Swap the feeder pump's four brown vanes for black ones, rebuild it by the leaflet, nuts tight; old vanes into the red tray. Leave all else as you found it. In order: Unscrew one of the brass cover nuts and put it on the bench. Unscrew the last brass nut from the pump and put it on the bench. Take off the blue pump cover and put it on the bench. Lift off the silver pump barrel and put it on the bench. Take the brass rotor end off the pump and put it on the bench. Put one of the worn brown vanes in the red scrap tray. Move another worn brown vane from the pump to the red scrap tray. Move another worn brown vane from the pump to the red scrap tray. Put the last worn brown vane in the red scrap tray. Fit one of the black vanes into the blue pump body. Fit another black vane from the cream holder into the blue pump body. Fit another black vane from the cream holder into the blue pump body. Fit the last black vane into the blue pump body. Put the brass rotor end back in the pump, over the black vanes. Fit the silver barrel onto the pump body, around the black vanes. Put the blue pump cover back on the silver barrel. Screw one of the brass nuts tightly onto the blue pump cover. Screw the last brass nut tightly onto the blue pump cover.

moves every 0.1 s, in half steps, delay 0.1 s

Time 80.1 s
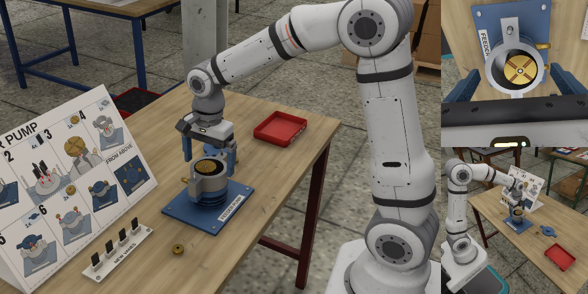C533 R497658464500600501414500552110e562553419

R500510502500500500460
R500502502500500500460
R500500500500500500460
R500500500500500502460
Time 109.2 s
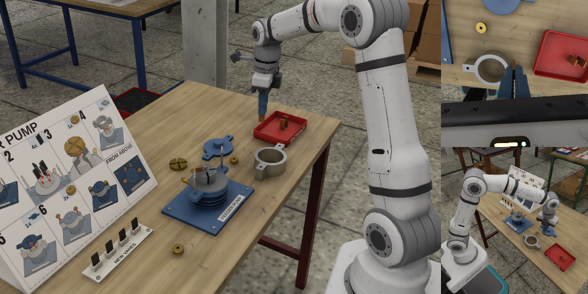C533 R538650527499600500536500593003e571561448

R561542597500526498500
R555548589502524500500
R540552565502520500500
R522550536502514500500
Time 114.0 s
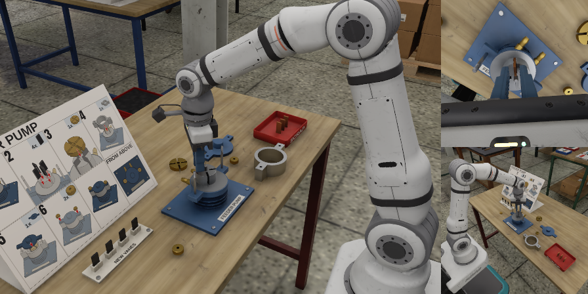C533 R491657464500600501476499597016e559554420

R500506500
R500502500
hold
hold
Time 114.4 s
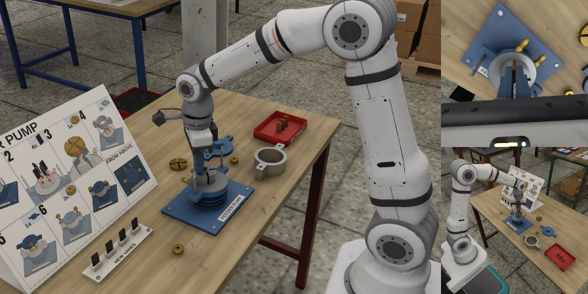C533 R491658465500600501475499597003e559554420

hold
R500474500
R500448500500502500500
R500424500500508500500
R503414503500514500500
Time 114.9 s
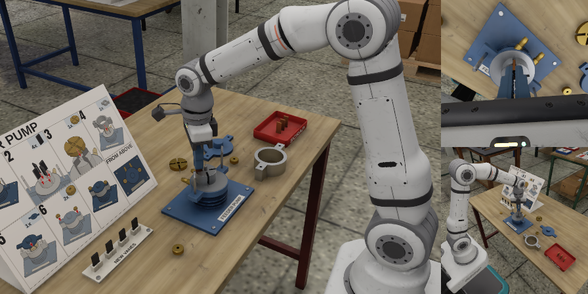C533 R491651465500600501477499597003e562553418

R515410522500518500500
R533418545500522500500
R550458574498526500500
R564500593500526500500
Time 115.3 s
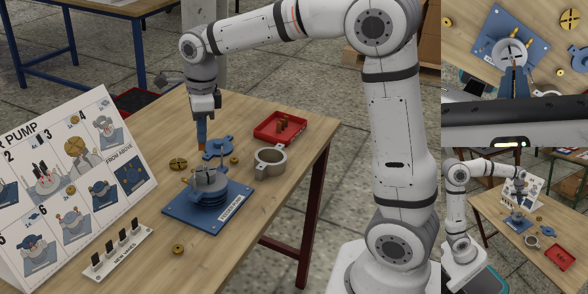C533 R495634471500600501490499600003e567551418

R572528602500526500500
R574534602500526498500
R572534602502526499500
R572534602502524499500
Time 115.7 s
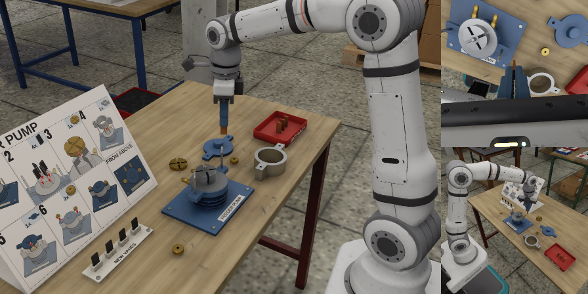C533 R510639491500600500509500600003e568553426

R575534600502524500500
R572536602502526500500
R572536603502526499500
R572536602500526498500
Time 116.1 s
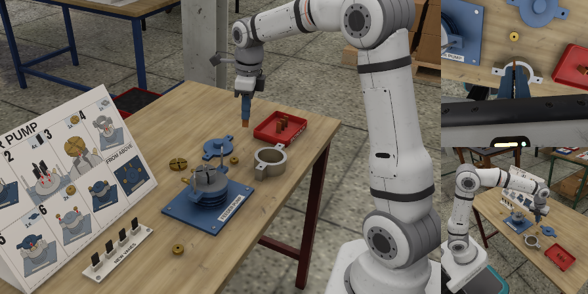C533 R525645512500600500527500596003e569557438

R572536602500526500500
R573536600502526500500
R570542597502524499500
R562550587502524499500
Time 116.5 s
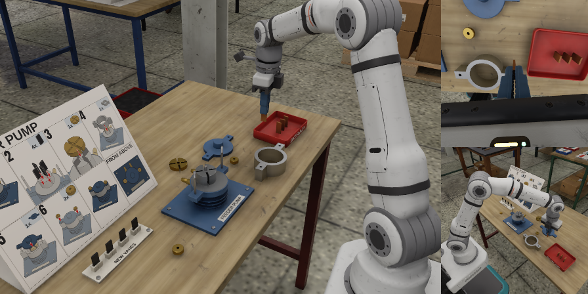C533 R540653532500600500544500590003e571564452

R544556564500520500500
R526554537500514500500
R511534515502508499500
hold
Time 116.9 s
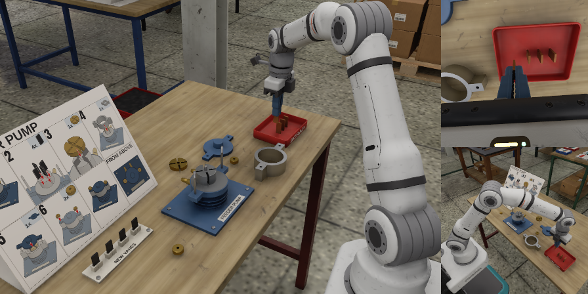C533 R548663543500600500555500583003e572570461

hold
hold
R500520500
R500540500500500502500
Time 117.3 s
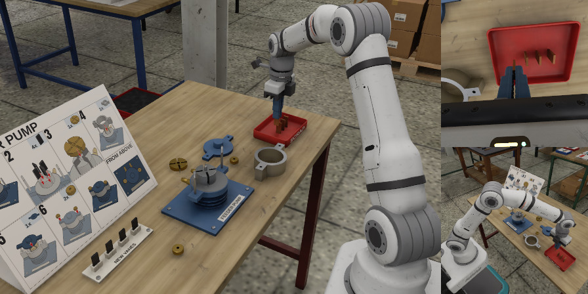C533 R549664544501600501556499583003e572570461

R500550500
R500542500
R500528498
R500514500
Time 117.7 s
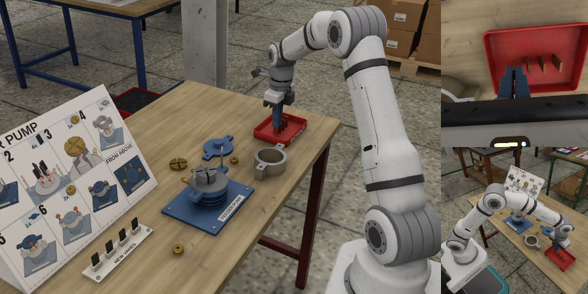C533 R548673544500600500556500583003e571572464

R500504500
R500502500500500500510
hold
hold
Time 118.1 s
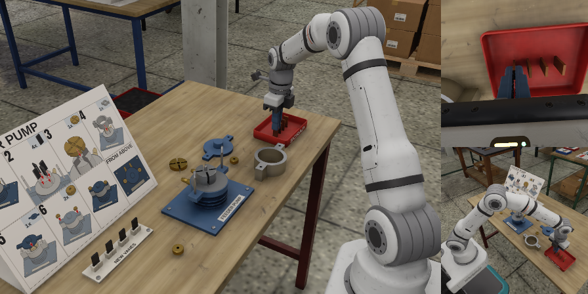C533 R548674544500600501556500583010e571573465

hold
hold
hold
R500472500500502500500
R500442500500508500503
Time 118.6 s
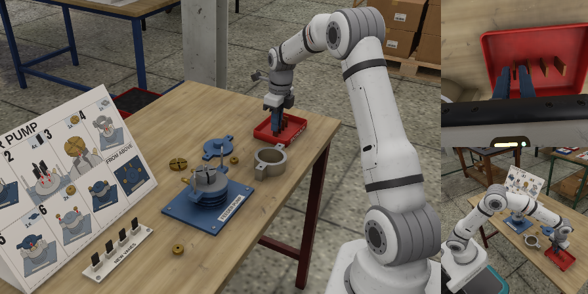C533 R548674544500600501556500583013e571572464

R498406500500516500500
R492394492498524500500
R469402466500530500500
R445426436500532500500
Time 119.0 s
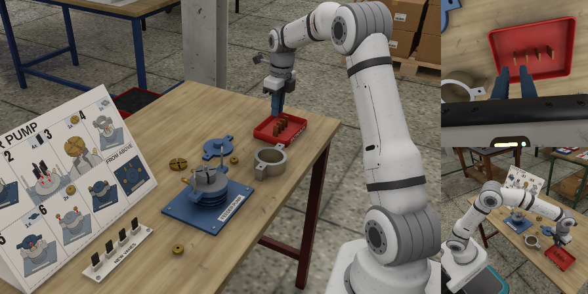C533 R547655542500600500566500575016e572566456

R426456415500530500500
R419478407498530500500
R416492402498530500500
R416492402498532500500
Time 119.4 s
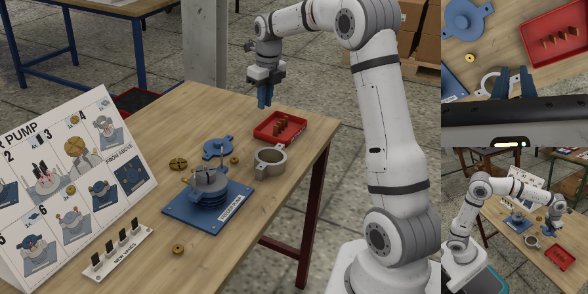C533 R532647525500600501581499558016e569559443

R416494402500532500500
R416494402500532500500
R417494400498530501500
R416492402498530501500
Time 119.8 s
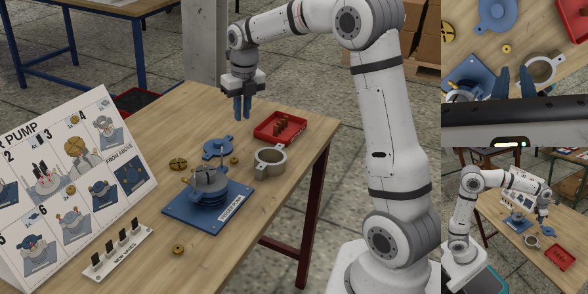C533 R515646505501600501592499539016e565556433

R416494402498530501500
R414494402500532500500
R416494402500532500500
R416494402500530500500
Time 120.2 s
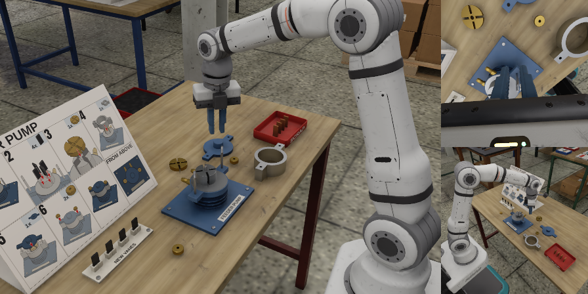C533 R497645485501600501598499517016e561555425

R416494404498530501500
R416494402498532501500
R416494402498532501500
R416494402500530500500
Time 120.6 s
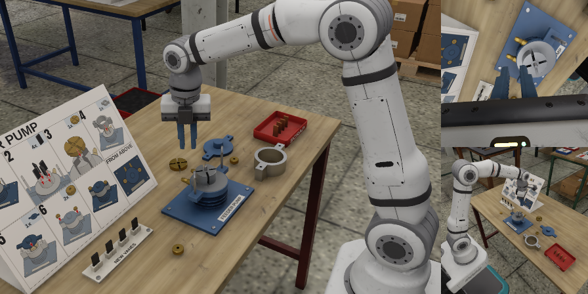C533 R480643465500600501600500495016e555555420

R414494403500530500500
R416500404500530500500
R419518407500532502500
R430544415500532502500
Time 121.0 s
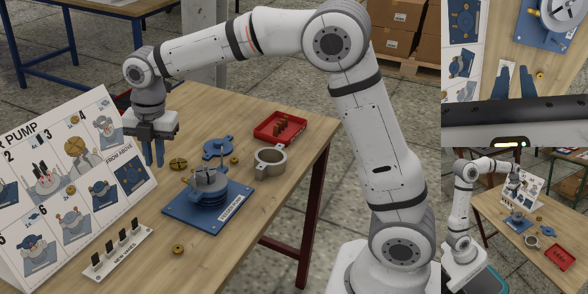C533 R463643445501600501597500474016e545559415

R453578446498530501500
R477602476498528501500
R495596495500524502500
R500572498500518500500
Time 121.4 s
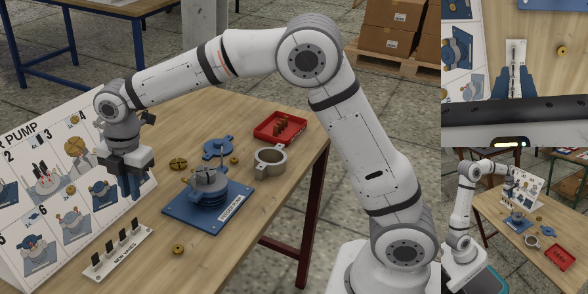C533 R454659435500600500589500454016e535564414

R502538500500510500500
hold
hold
hold
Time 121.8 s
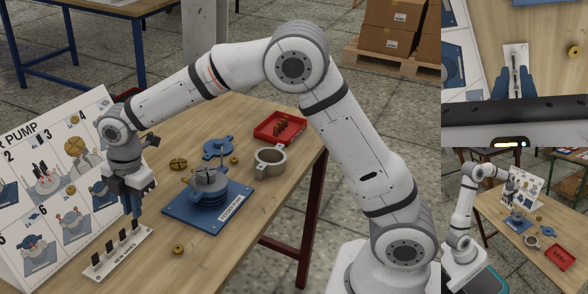C533 R454667435500600500586500449016e534566414

R500500500
hold
hold
R500522502
R501542504
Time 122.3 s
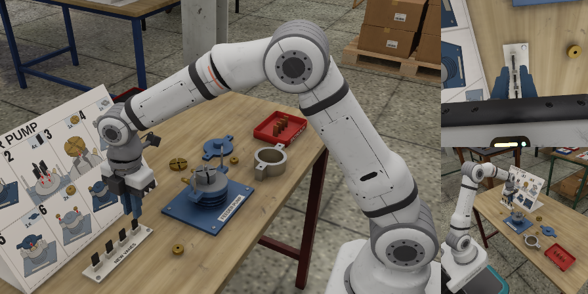C533 R454668435500600500586500449016e533566415

R501540502
R502520500
R500506500
hold
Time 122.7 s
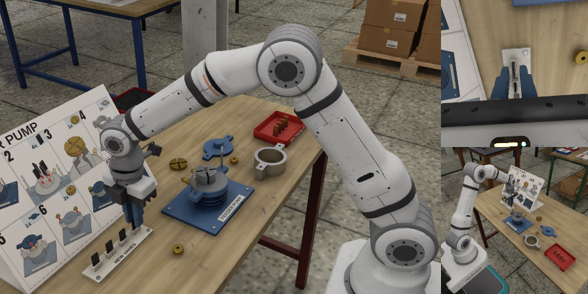C533 R454673436500600500586500449016e531568415

hold
R502498500500500500484
hold
hold
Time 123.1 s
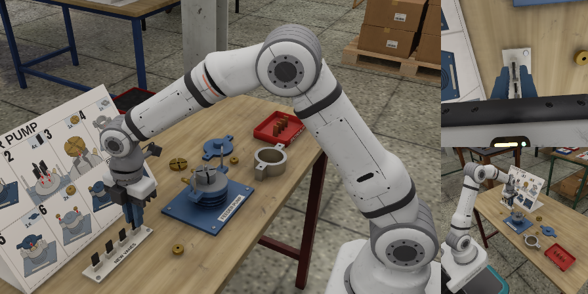C533 R454673436500600500586500449009e531568415

hold
hold
hold
R500474500500502500500
R500442500500506500500
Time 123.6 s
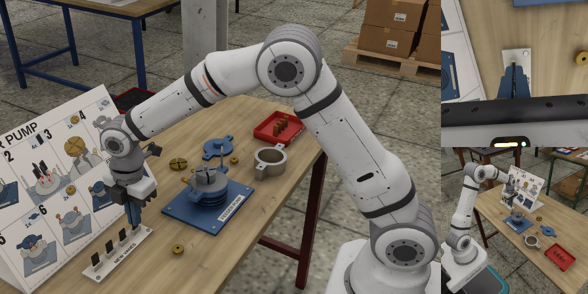C533 R454673436500600500586500449003e532567415

R500408498500516502500
R502392500500526500500
R514384511500532500500
R533388524500534498500
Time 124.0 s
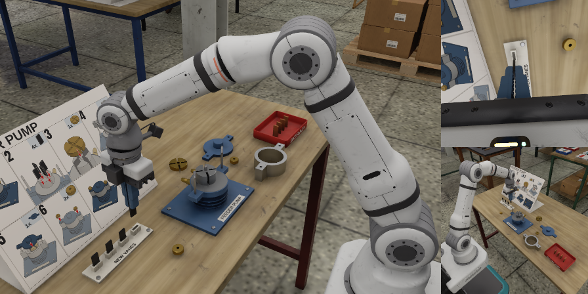C533 R454654436500600500578500438003e540562414

R565416546500536500500
R590448563500536500500
R606472574500536500500
R608480575500534498500
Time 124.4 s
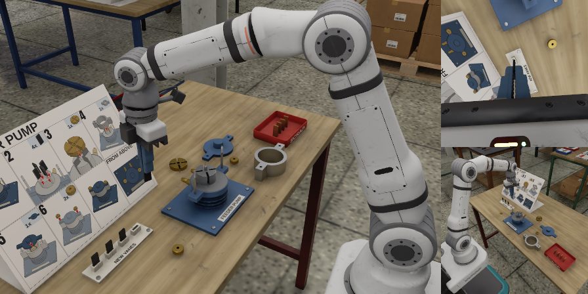C533 R469639446499600500560501420003e555554414

R608488575500534498500
R606496574500534498500
R595522568500534498500
R577548555500532498500
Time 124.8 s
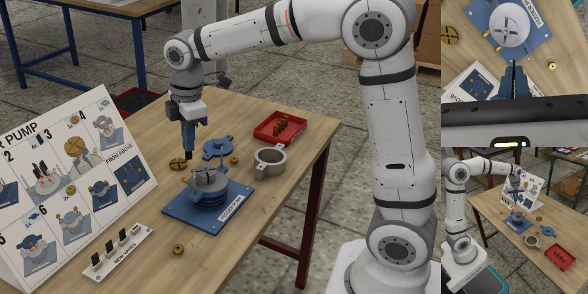C533 R491637461499600500539500408003e567551415

R546560533502522499500
R520554513502514499500
R504534501
R500512500500502500500
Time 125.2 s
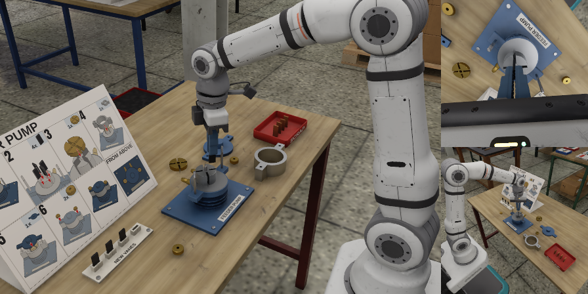C533 R499648467500600500524500403003e567551417

hold
hold
hold
hold
hold
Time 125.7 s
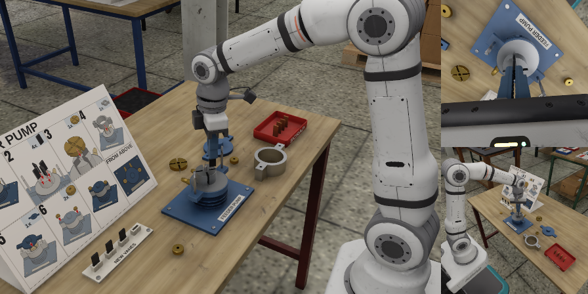C533 R499648467500600500524500403003e567551417

R500506500
R500510500
R500512500
R500510500
R500510500
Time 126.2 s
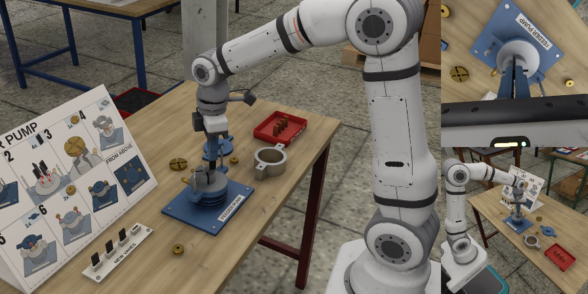C533 R499650467500600500524500403003e566551417

R500510500
hold
hold
hold
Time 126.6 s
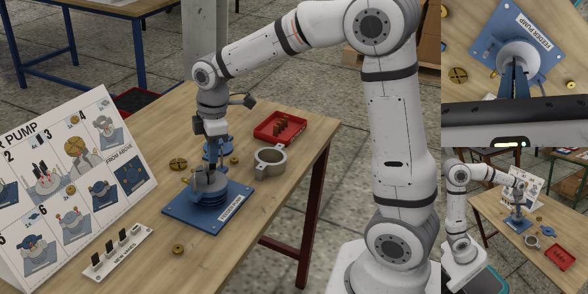C533 R499652467500600500524500403003e566552418

R502516500
R502532500
R502532500
R500518500
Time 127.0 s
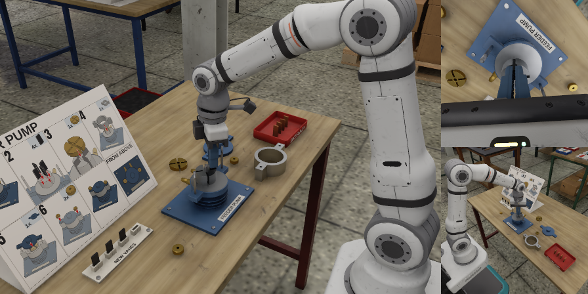C533 R499657467500600500524500403003e564552419

R500506500
R500502500500500500510
R500500500500500500509
hold
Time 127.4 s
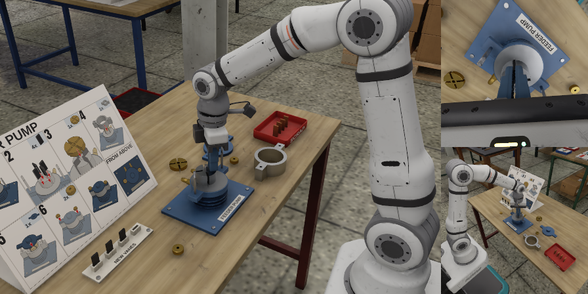C533 R499658467500600500524500403011e564552419

hold
hold
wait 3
R500474500500498500500
R499446498500492500504
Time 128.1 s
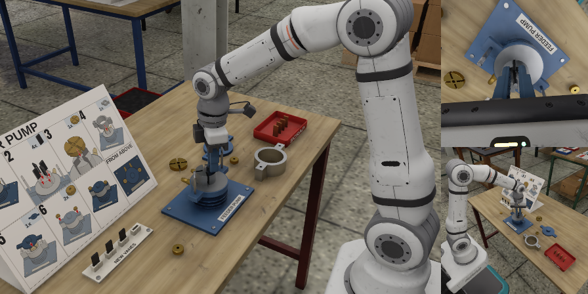C533 R499656467500600500525500403012e564552419

R490418491500482500500
R474412479500474500500
R445444456500470500500
R419488435500468500500
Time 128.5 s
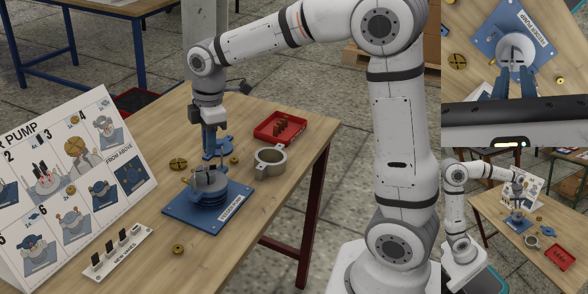C533 R494641462500600501540501408016e567551415

R405522424500466500500
R405532424500466500500
R407536424500468500500
R405538426498468501500
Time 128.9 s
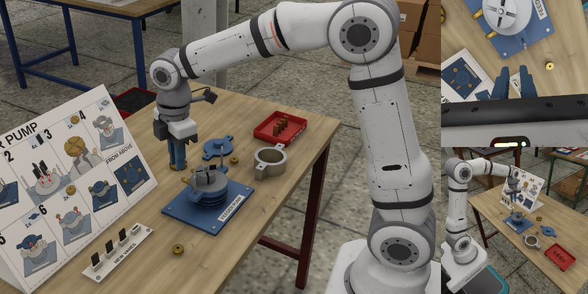C533 R475646447500600501560501420016e555555414

R405540426498466501500
R408542427500466502500
R416552431500468500500
R426564439500470500500
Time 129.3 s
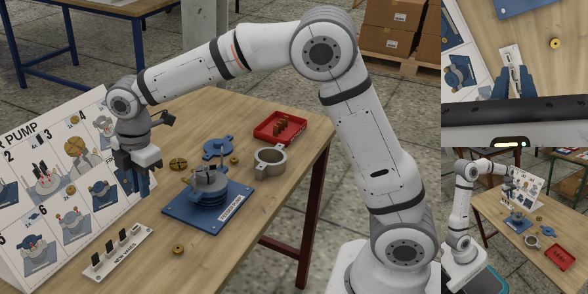C533 R456655432500600501577500437016e539562412

R450566459500476502500
R474558479500482502500
R493534494498490501500
hold
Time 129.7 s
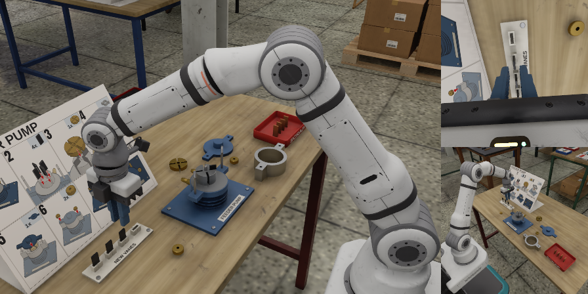C533 R448666427500600501585500448016e531567411

hold
hold
hold
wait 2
R500516500
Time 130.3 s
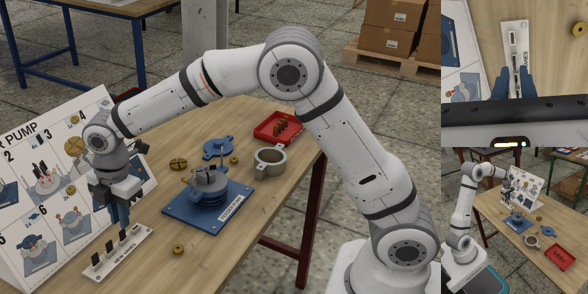C533 R449666427500600500585500448016e531567411

R500532500
R500538500
R500528500502500500500
R502516500
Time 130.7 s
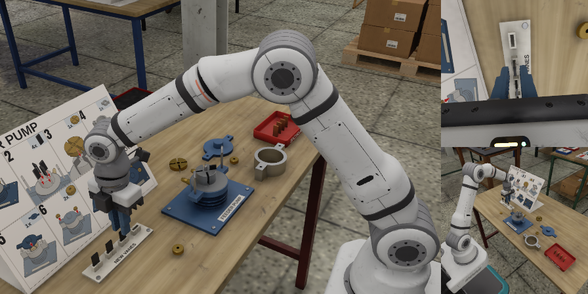C533 R448672427500600500585500448016e528569412

R502508500
R500504500
hold
hold
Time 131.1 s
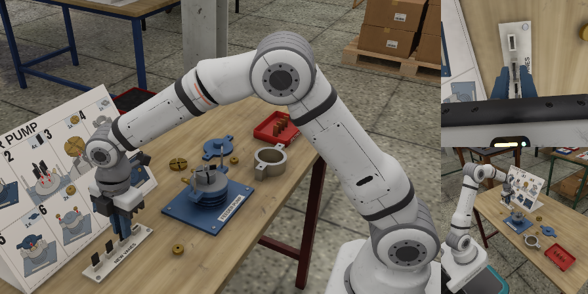C533 R448674427500600501585501448016e528569412

R500498500500500500484
hold
hold
hold
hold
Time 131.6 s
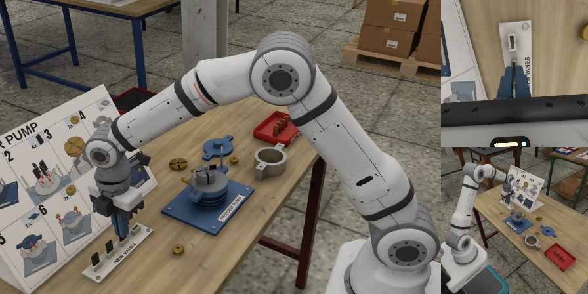C533 R448674427500600501585501448003e528569412

hold
R500476500500498500500
R503452503500496500500
R519430517500486500500
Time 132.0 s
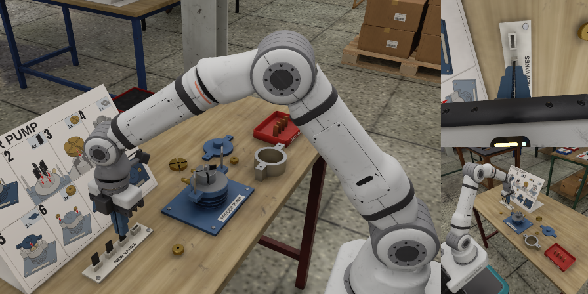C533 R449669427500600501586500449003e530568411

R537426535500474500500
R558432557500468500500
R572444569500466500500
R579452576500464500500
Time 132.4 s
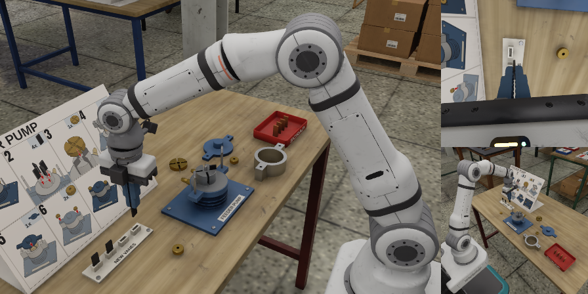C533 R459655437499600501595501468003e542560414

R580454579500462498500
R582456579500464498500
R582456579500464498500
R582458579500464498500
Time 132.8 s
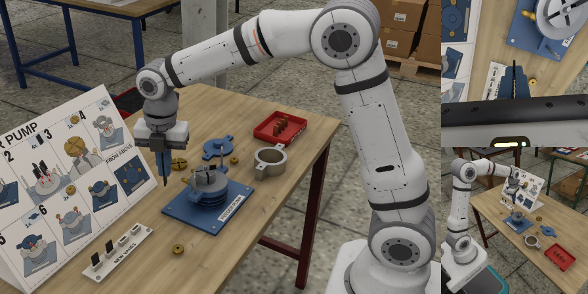C533 R476646453499600501600501494003e555555416

R580464579500464498500
R573486573500466500500
R565512563500470500500
R540532540500478498500
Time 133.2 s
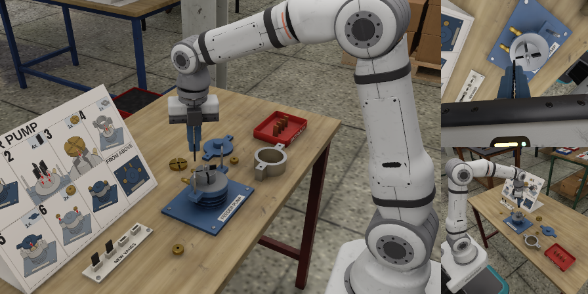C533 R492643468499600500598501518003e564552419

R518538519502486499500
R503526503
R500510498
R500500500500500500500
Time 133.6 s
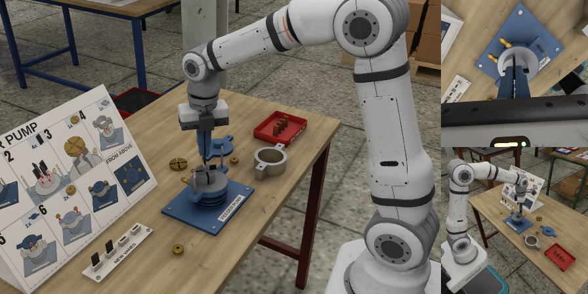C533 R494648470500600501597500524003e563553420

hold
hold
hold
hold
R500504500
